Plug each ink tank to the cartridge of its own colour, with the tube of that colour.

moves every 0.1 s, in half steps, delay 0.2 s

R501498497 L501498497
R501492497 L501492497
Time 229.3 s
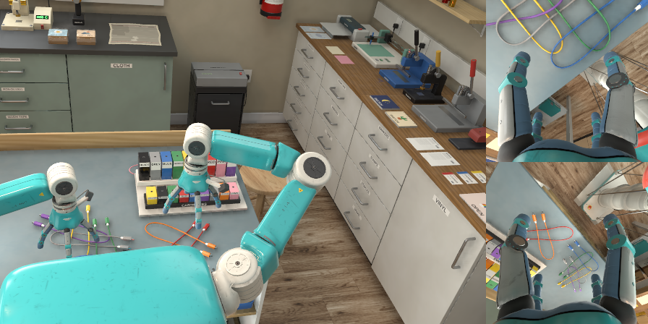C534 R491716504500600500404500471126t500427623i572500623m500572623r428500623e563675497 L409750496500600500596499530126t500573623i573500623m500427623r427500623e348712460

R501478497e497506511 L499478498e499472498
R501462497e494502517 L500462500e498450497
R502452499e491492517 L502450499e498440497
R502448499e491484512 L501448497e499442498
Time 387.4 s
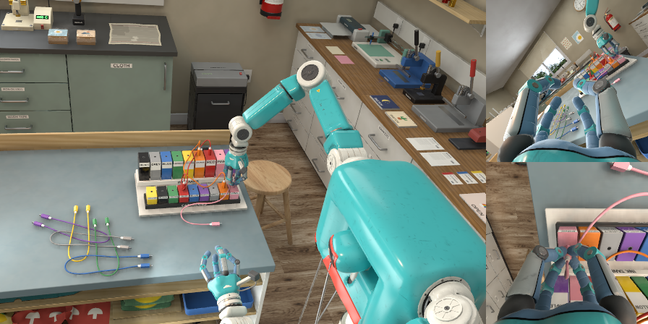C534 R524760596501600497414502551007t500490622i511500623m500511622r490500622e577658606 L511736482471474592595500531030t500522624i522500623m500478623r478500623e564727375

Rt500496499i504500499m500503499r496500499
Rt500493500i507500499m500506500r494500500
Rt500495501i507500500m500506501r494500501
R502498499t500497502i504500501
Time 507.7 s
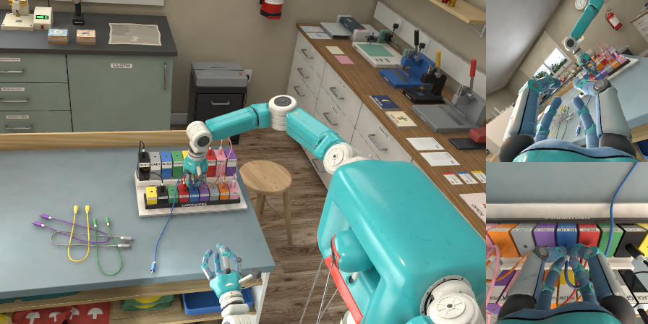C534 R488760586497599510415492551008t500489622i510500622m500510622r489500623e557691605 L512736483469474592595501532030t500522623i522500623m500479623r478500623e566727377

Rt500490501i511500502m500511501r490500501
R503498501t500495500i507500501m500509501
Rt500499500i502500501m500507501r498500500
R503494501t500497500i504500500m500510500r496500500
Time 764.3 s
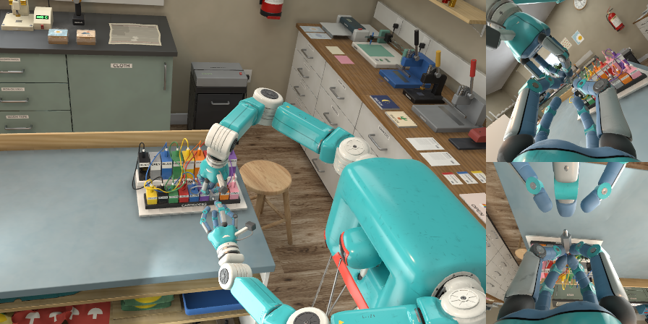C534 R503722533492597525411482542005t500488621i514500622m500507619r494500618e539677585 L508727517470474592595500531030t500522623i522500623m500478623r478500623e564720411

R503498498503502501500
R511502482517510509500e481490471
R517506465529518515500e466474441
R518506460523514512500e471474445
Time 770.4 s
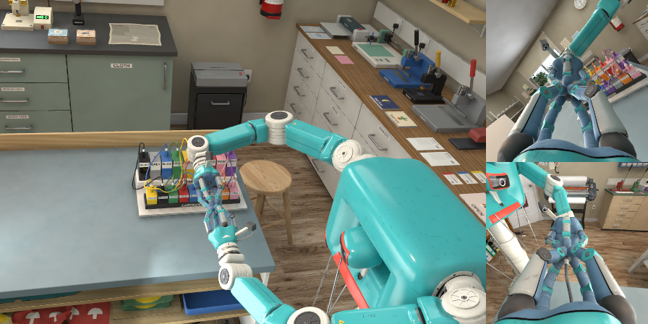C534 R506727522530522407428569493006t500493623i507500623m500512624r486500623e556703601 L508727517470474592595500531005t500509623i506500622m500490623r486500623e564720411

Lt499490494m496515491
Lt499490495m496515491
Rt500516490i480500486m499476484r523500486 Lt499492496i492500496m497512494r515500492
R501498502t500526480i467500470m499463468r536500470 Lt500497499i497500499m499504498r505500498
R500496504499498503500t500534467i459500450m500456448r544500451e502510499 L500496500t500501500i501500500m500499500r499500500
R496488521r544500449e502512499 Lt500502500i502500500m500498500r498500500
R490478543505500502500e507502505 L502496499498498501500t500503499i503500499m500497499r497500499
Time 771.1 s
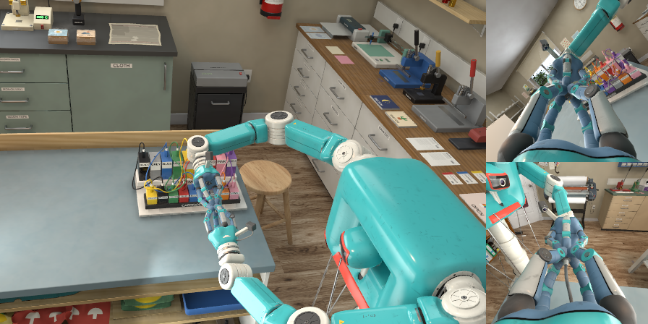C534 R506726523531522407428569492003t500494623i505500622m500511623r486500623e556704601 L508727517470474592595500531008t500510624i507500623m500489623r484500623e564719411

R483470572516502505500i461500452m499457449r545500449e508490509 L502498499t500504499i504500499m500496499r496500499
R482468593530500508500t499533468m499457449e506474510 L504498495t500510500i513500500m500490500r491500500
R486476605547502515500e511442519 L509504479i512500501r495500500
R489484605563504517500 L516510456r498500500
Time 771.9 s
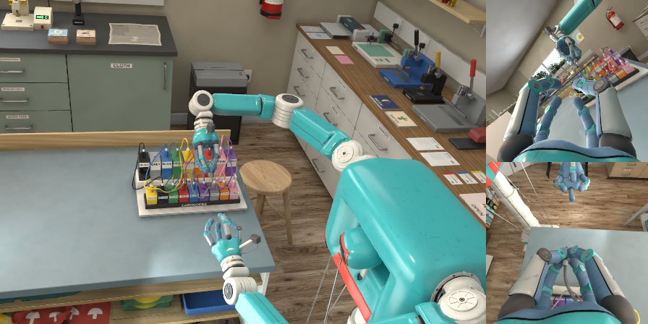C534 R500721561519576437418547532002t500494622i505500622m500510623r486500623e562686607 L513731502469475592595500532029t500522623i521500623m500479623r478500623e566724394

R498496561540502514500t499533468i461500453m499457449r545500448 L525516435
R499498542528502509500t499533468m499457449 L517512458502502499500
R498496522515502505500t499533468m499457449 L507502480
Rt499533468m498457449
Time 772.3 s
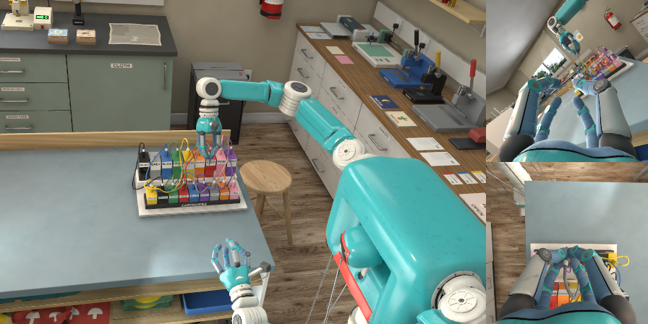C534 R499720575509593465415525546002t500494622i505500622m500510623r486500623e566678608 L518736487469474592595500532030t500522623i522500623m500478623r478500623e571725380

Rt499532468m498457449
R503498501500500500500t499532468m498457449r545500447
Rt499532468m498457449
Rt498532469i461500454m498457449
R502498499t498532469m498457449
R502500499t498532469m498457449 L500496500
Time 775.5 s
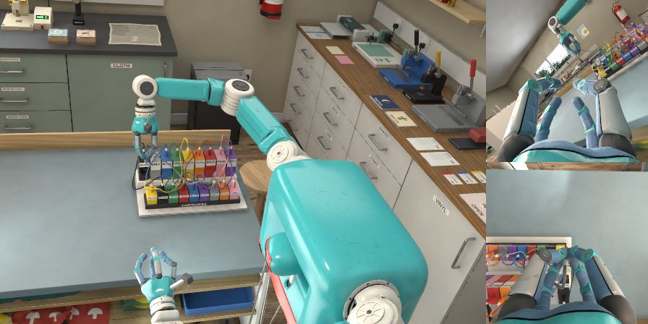C534 R450721565508594467415524547002t500494622i505500622m500510623r486500623e517678597 L470736474469474592595500532030t500522623i522500623m500478623r478500623e523725368

Rt497532470m497457448
R503498517503500501500t497532470i463501460m497457448
R501500538508500502500t497532470i463501460m497457448
R500504569516500505500t497532470i463501460m497457447
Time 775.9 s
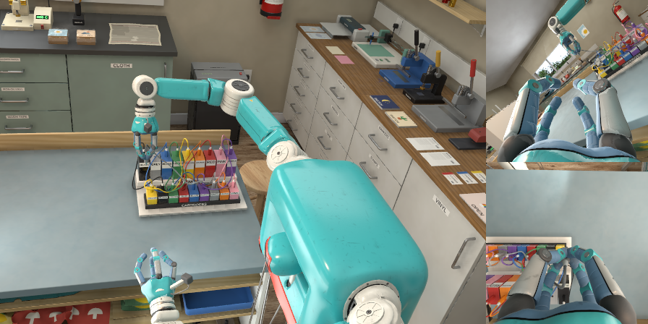C534 R450721567507594468415523548002t500494622i505500622m500510623r486500623e518677597 L470736474469474592595500532030t500522623i522500623m500478623r478500623e523725368

R499506595522500506500t497532470i463501460m497457447
R500508613526500506500t497532470m497457447
R500508617528500505500t497532471i463501461m497457448
R500514617526500506500t497532470i463501461m497457447r544500444
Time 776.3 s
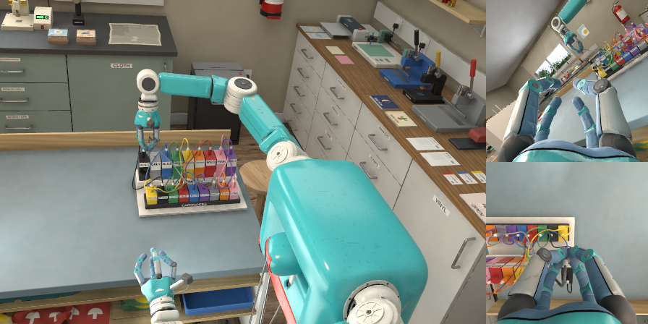C534 R450723585504598482414513550002t500494622i505500622m500510623r486500623e520676598 L470736474470474592595500532030t500522623i522500623m500478623r478500623e523725368

R500522613524500505500t497532470i463501461m497457447
R500538601516500505500t500533467i460500450m500457450r544500451
R499552579509500504500
R498548557
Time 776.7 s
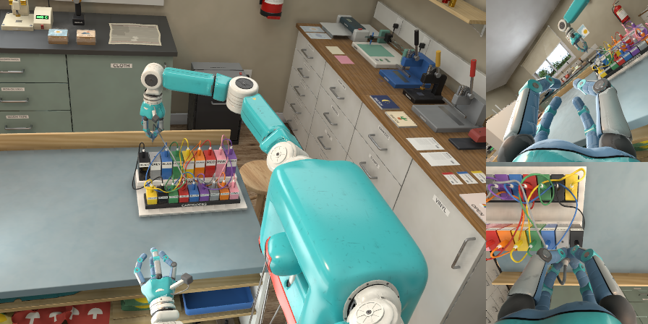C534 R450729610501600498414502551002t500494622i505500622m500510623r486500623e521677599 L470736474469474592595500532030t500522623i522500623m500478623r478500623e523725368

R500536537
R502520520
hold
hold
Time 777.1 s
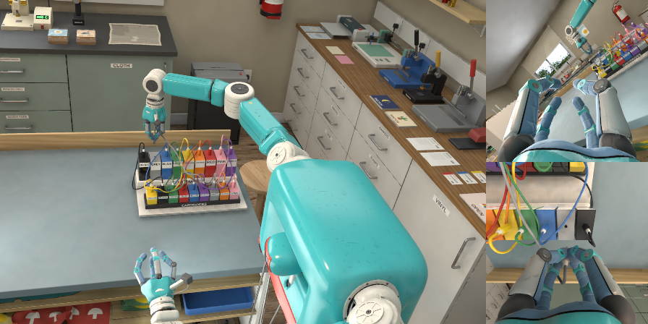C534 R449737619500600499414500551002t500494622i505500622m500510623r486500623e519681598 L470736474469474592595500532030t500522623i522500623m500478623r478500623e523725368

hold
hold
hold
R500496500
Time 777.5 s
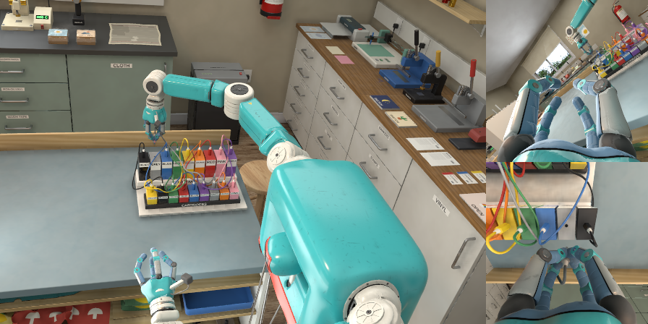C534 R449738619500600500414500551002t500494622i505500622m500510623r486500623e519681598 L470736474469474592595500532030t500522623i522500623m500478623r478500623e523725368

hold
hold
R505504488503500498500
R508512477505500497500
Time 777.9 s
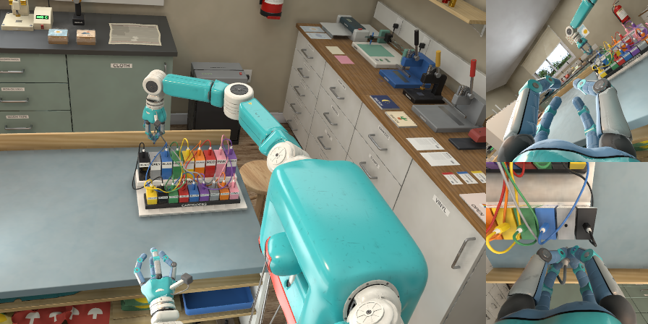C534 R449738619500600500414500551002t500494622i505500622m500510623r486500623e519681598 L470736474469474592595500532030t500522623i522500623m500478623r478500623e523725368

R510520469508500498500
R510524465508500498500
R509524472505500497500
R505522484
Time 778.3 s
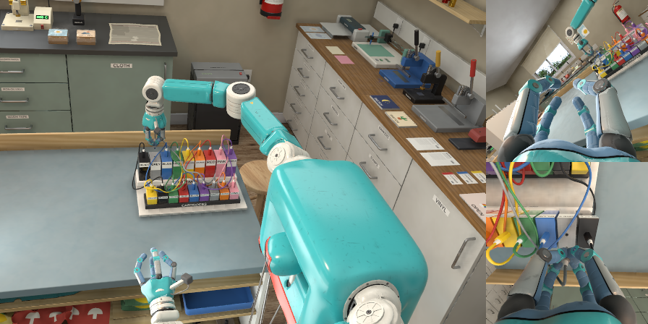C534 R451743612502600506414499551002t500494622i505500622m500510623r486500623e521681599 L470736474469474592595500532030t500522623i522500623m500478623r478500623e523725368

R502516495
R501510502
R501506506
R501506506
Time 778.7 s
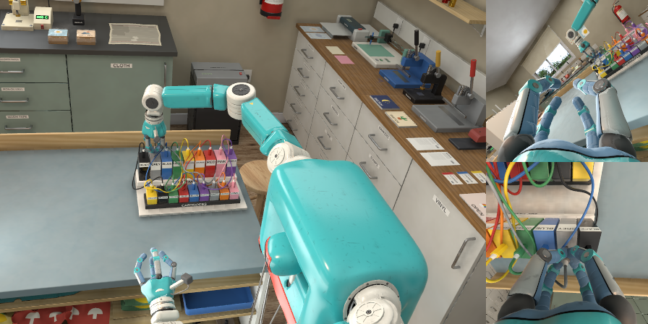C534 R451746611503600506414499551002t500494622i505500622m500510623r486500623e521682599 L470736474469474592595500532030t500522623i522500623m500478623r478500623e523725368

R500510504502500499500
R501514502501500497500
R503514501
hold
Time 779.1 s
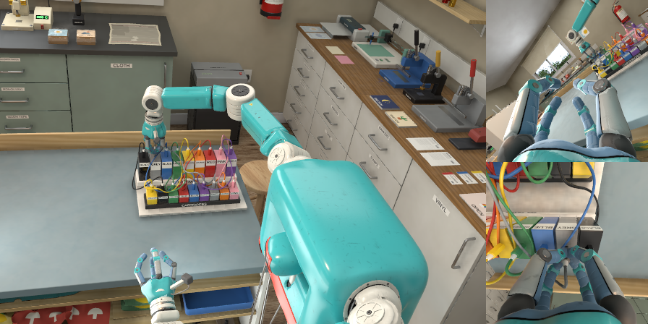C534 R451747611503600506414499551002t500495622i505500621m500510622r486500623e521683599 L470735474469474592595500532030t500522623i522500623m500478623r478500623e523725368

hold
hold
R502518503
R502526503500500496500
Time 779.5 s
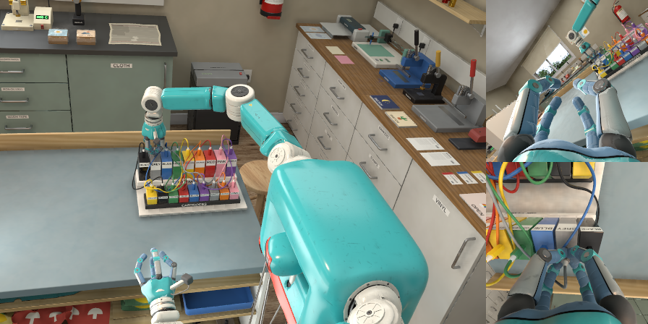C534 R451747611503600506414499551002t500495622i505500621m500510622r486500623e521683599 L470736474469474592595500532030t500522623i522500623m500478623r478500623e523725368

R502532503
R503536505
R505534504498500497500
hold
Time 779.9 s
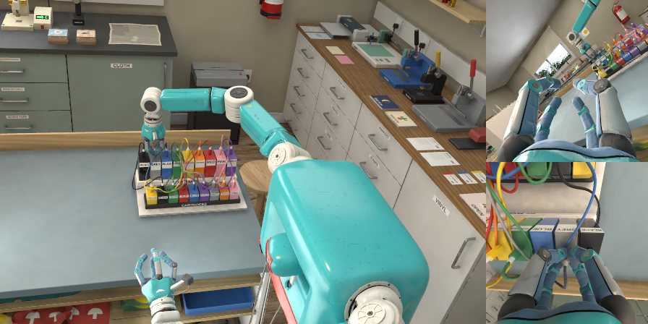C534 R451749611504600506414500552002t500494622i504500621m500510622r486500623e520685599 L470735474469474592595500532030t500522623i522500623m500478623r478500623e523725368

hold
R503522505
R502512503501500497500
R503502501500500500500
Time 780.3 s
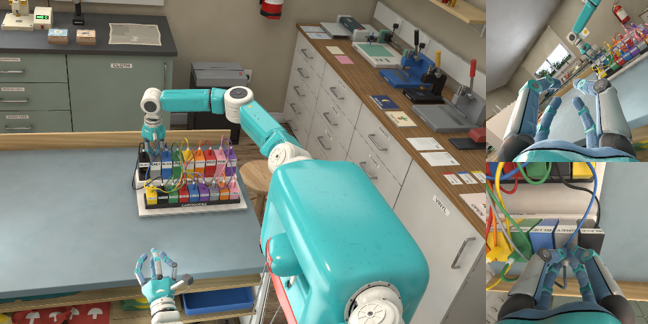C534 R451749611505600506414501552002t500494622i504500621m500510622r486500623e519685599 L470736474469474592595500532030t500522623i522500623m500478623r478500623e523725368

R503494501501500502500
R503494501
hold
hold
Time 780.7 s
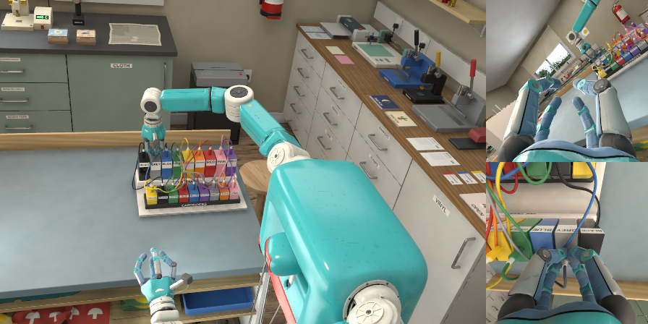C534 R451749611504600507415500552002t500494622i504500621m500510622r486500623e520684599 L470736474469474592595500532030t500522623i522500623m500478623r478500623e523725368

Rt500530471i463500457m500460456r543500456
R501496502t500518486i476500479m500472478r531500478e499494498
Rt500495498i504500498m500499497r505500496
Rt500487501i514500502m500509501r495500500
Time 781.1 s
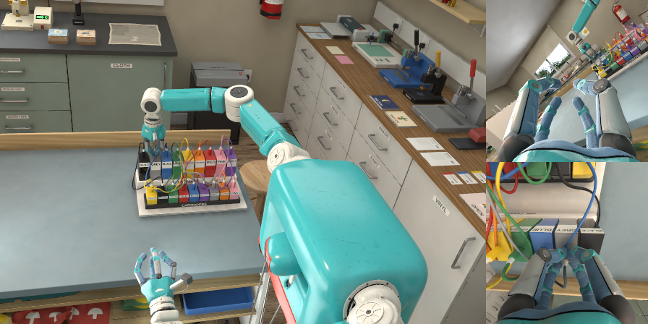C534 R451749611504600507414500552003t500494622i505500621m500510622r486500623e520683599 L470736474469474592595500532030t500522623i522500623m500478623r478500623e523725368

Rt500486501i516500502m500511501r495500500
R502498499t500489502m500510502r495500501
Rt500497500i505500501m500504500r497500500
R502496499t500497500i505500500m500504500r495500500
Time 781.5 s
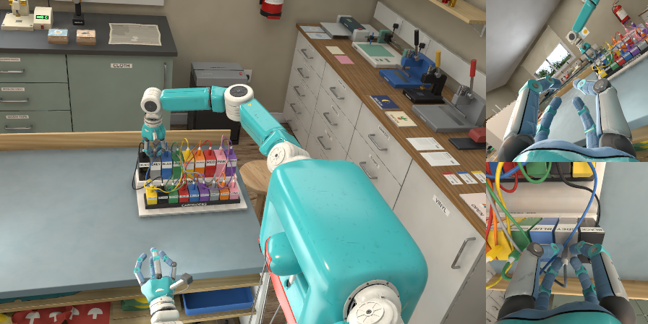C534 R451748611504600507415500552028t500479623i520500623m500520623r481500623e520683599 L470736474469474592595500532030t500522623i522500623m500478623r478500623e523725368

R502480499t500495500i506500500m500506500r494500500
R502458499m500505500
R502432499504500502500
R502416499506500506500
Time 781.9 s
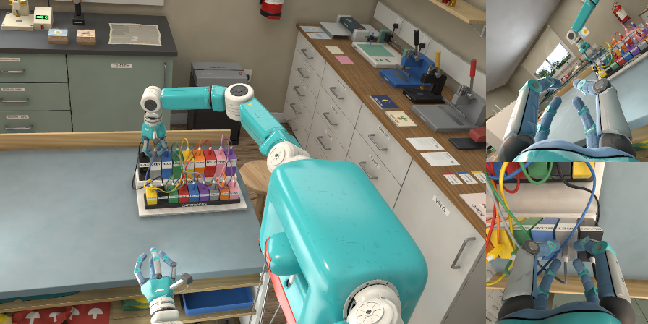C534 R451744611504600507415500552036t500475623i524500623m500524623r476500623e521681599 L470736474469474592595500532030t500522623i522500623m500478623r478500623e523725368

R503414501507500508500
R502424499508500507500
R502442499508500507500
R502460499506500506500
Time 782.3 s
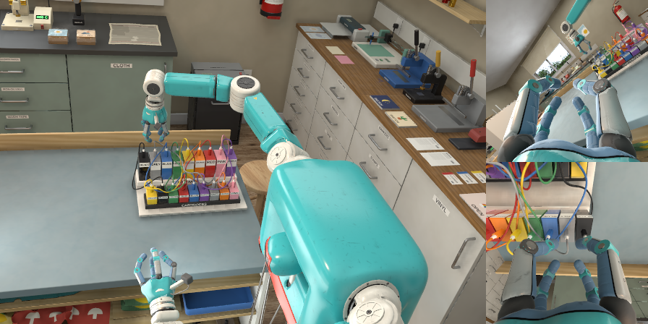C534 R451726611498599513415492552038t500474623i526500623m500525623r474500623e524674599 L470736474469474592595500532030t500522623i522500623m500478623r478500623e523725368

R503480501
hold
R500498500
hold
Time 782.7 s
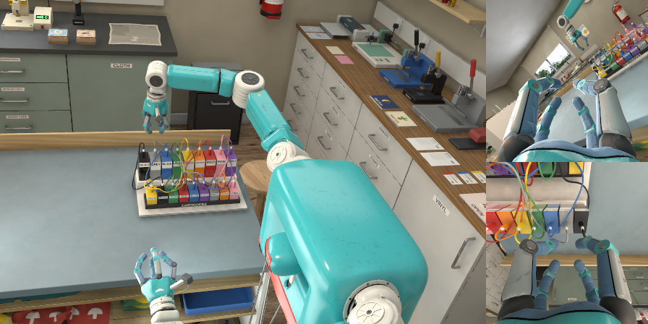C534 R451722611497599515415489552038t500474623i526500623m500525623r474500623e525671599 L470736474469474592595500532030t500522623i522500623m500478623r478500623e523725368

R503494501
R503476501
R503454498
R505430481500500504500
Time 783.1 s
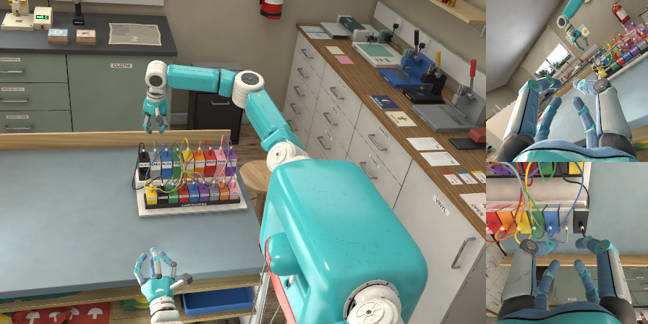C534 R451720611497599515415490552038t500474623i526500623m500525623r474500623e525671599 L470736474469474592595500532030t500522623i522500623m500478623r478500623e523725368

R511418459500500509500
R520430429499498514500
R527452406499498519500
R530466395500498521500
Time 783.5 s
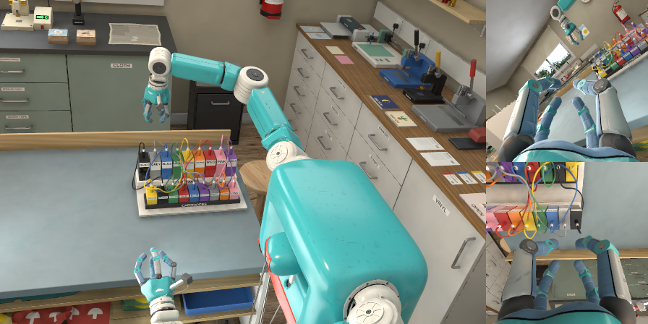C534 R453705602490598515416484551038t500474623i526500623m500526623r474500623e530665599 L470736474469474592595500532030t500522623i522500623m500478623r478500623e523725368

R529472394498498522500
R527474402498498522500
R523478415499498519500
R517482437498500513500
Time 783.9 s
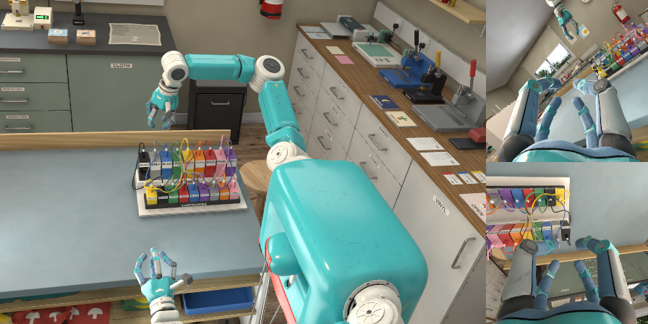C534 R458699580474595515419470550038t500474623i526500623m500526623r474500623e540655598 L470736474469474592595500532030t500522623i522500623m500478623r478500623e523725368

R511488459498500508500
R505492481
hold
hold
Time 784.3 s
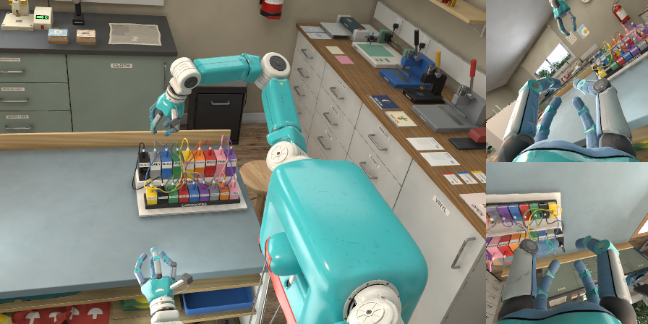C534 R461696570467593514421465550038t500474623i526500623m500526623r474500623e541653598 L470736474469474592595500532030t500522623i522500623m500478623r478500623e523725368

hold
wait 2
R503500501
hold
hold
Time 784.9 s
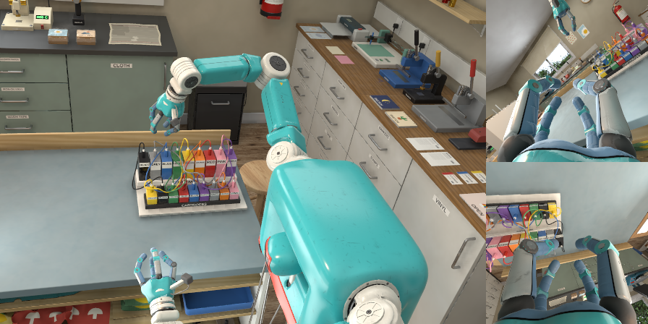C534 R461697570468594514421465550038t500474623i526500623m500526623r474500623e541653598 L470736474469474592595500532030t500522623i522500623m500478623r478500623e523725368

hold
hold
hold
hold
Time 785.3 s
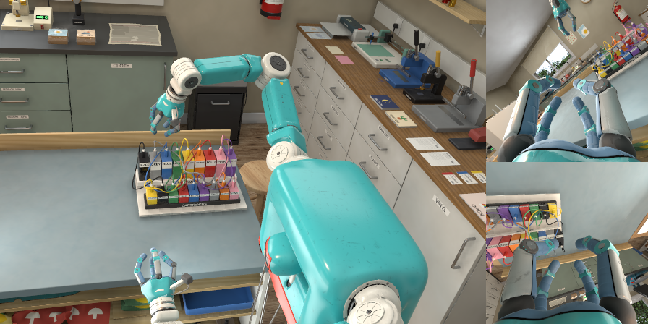C534 R461697570468594514421465550038t500474623i526500623m500526623r474500623e541653598 L470736474469474592595500532030t500522623i522500623m500478623r478500623e523725368

hold
hold
hold
hold
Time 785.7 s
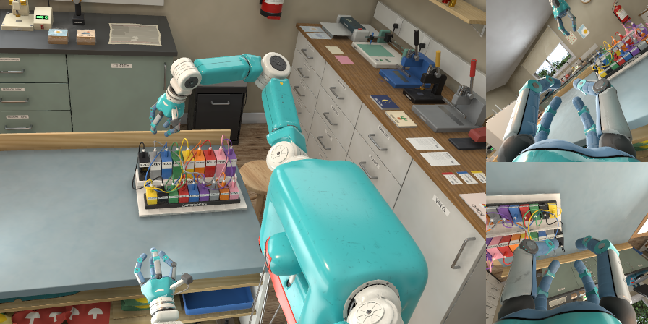C534 R461697570468594514421465550038t500474623i526500623m500526623r474500623e541653598 L470736474469474592595500532030t500522623i522500623m500478623r478500623e523725368

done
